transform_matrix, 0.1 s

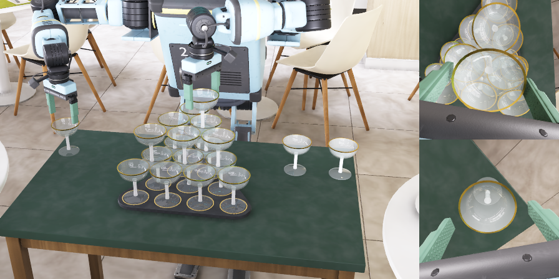R 312 -450 138, 0 -2 -100, -50 -87 1, 106. L 507 50 318, 0 1 -100, 87 -49 0, 100. Base. Camera 1907 310 960, -87 -15 -48, -17 99 -1
right matrix: 0.868 -0.497 0.000 0.312 -0.496 -0.868 -0.016 -0.450 0.008 0.014 -1.000 0.138; gripper: 0.106
left matrix: 0.495 0.869 -0.003 0.507 0.869 -0.495 0.005 0.050 0.003 -0.005 -1.000 0.318; gripper: 0.100
base: 0.000 0.000 0.000

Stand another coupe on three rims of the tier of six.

left matrix: 0.495 0.869 -0.002 0.507 0.869 -0.495 0.005 0.050 0.004 -0.004 -1.000 0.330
